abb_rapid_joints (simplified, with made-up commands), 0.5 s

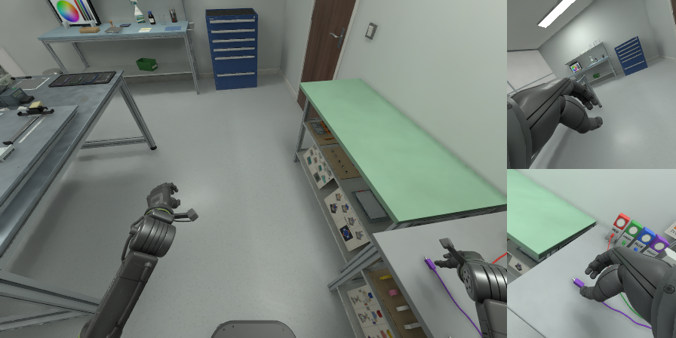R joints -34 23 38 125 11 -70 66, 299 -521 950, 30 3 -95, 28 -96 5, 22, tips 12 22 105, 19 56 106, 6 56 105, -8 33 56, -18 33 50. L joints -11 22 -12 133 -23 -65 60, 465 237 1015, 52 -3 -85, -76 -47 -45, 21, tips 12 -23 104, 20 -56 105, 6 -56 105, -8 -34 55, -18 -33 50. Torso joints 844. Base. Head 0 48. Camera 130 -1 1513, 67 0 -74, 0 -100 0
T_ROB_R: MoveAbsJ [-34.1,22.7,38.3,124.8,10.8,-69.8,66.0], v10, fine, tool0;
T_ROB_R: g_MoveTo 21.8;
T_ROB_R: Set_thumb [12.2,21.8,104.6];
T_ROB_R: Set_index [19.5,56.4,105.5];
T_ROB_R: Set_middle [5.6,56.1,105.3];
T_ROB_R: Set_ring [-7.9,33.4,55.5];
T_ROB_R: Set_little [-17.8,32.7,50.0];
T_ROB_L: MoveAbsJ [-10.7,22.5,-12.4,133.2,-22.5,-65.3,60.2], v10, fine, tool0;
T_ROB_L: g_MoveTo 20.8;
T_ROB_L: Set_thumb [11.9,-22.9,104.0];
T_ROB_L: Set_index [19.9,-56.4,105.1];
T_ROB_L: Set_middle [5.6,-56.1,104.9];
T_ROB_L: Set_ring [-8.1,-34.2,55.4];
T_ROB_L: Set_little [-17.8,-32.7,49.8];
Set_torso [844.0];
Set_base [0.0,0.0,0.0];
Set_head [0.0,48.0];

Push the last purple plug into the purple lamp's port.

T_ROB_R: MoveAbsJ [-33.5,23.5,40.7,114.4,12.3,-67.2,66.6], v150, fine, tool0;
T_ROB_R: Set_thumb [12.3,21.9,104.6];
T_ROB_R: Set_index [19.4,56.7,104.8];
T_ROB_R: Set_middle [5.6,56.7,105.7];
T_ROB_R: Set_ring [-8.0,33.4,55.6];
T_ROB_R: Set_little [-17.5,32.7,49.3];
T_ROB_L: MoveAbsJ [-10.7,22.5,-12.4,133.2,-22.6,-65.3,60.2], v10, fine, tool0;
T_ROB_L: g_MoveTo 21.1;
T_ROB_L: Set_thumb [12.0,-22.9,104.0];
T_ROB_L: Set_ring [-8.1,-34.2,55.5];
T_ROB_L: Set_little [-17.5,-32.7,49.6];
Set_base [-0.2,0.1,0.0];
